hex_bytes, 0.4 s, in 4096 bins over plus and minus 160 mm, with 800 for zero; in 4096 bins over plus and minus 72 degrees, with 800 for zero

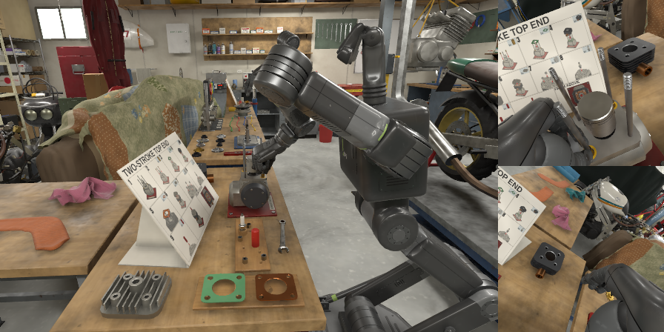R 52 121 1264, 0 100 0, -100 0 4, 96, tips 15 -12 123, 21 106 124, 4 106 125, -13 107 122, -28 104 102. L 42 352 963, -2 95 32, 100 0 7, 0, tips 15 -38 124, 16 -56 126, 7 -44 69, -10 -40 61, -21 -39 55. Base. Camera 499, -1 33 94, 100 2 0

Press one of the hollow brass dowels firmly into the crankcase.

8008008008008008000008008008008008008008008008008008008008008008007E97FF822800800800FFF8057C37F380D83C7EC8017FD7C88027F07E87F77F27E1800800800
